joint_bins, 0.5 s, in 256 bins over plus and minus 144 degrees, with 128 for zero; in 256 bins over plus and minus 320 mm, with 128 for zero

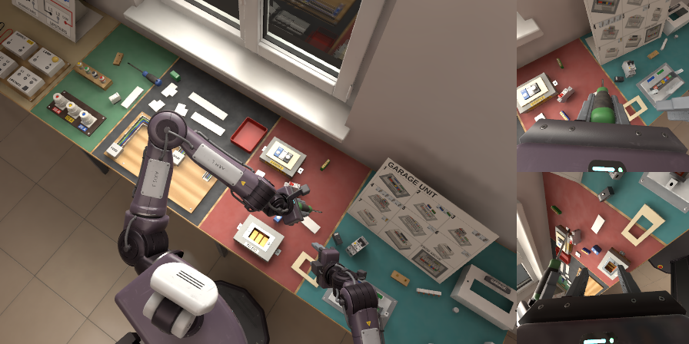R joints 70 59 -72 121 -61 1 9, 445 -75 234, 16 57 -81, -59 -60 -54, 53. L joints 125 32 -126 121 -44 -12 -31, 513 55 267, 51 -25 -82, -43 -90 1, 29. Torso joints 808. Base. Camera 146 -132 1508, 26 28 -92, 75 -66 1

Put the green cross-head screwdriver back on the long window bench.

114 132 129 136 160 111 147 123 128 128 128 128 128 128 128 1 127 128 128 128
